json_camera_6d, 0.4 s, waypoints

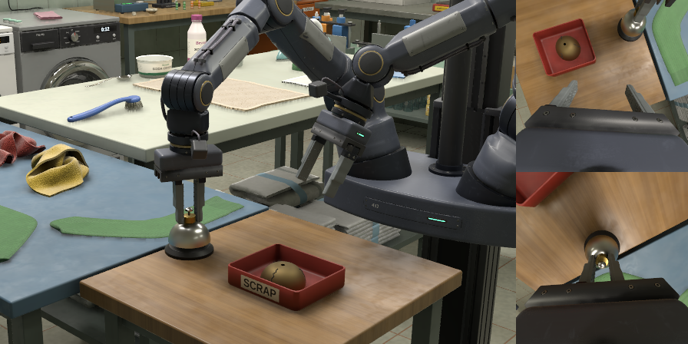R -122 76 1455, -1 95 30, -93 10 -36, 23. L 103 17 1446, -44 90 8, -42 -28 87, 90. Camera 581, 2 -95 -30
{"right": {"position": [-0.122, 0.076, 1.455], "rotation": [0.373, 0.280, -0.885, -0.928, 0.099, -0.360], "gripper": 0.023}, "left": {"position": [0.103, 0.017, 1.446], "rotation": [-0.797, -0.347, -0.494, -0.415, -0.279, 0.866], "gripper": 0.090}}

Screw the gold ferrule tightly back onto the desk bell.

{"right": {"position": [-0.122, 0.076, 1.455], "rotation": [0.080, 0.304, -0.949, -0.997, 0.011, -0.080], "gripper": 0.033}, "left": {"position": [0.103, 0.017, 1.446], "rotation": [-0.797, -0.347, -0.494, -0.415, -0.279, 0.866], "gripper": 0.090}}
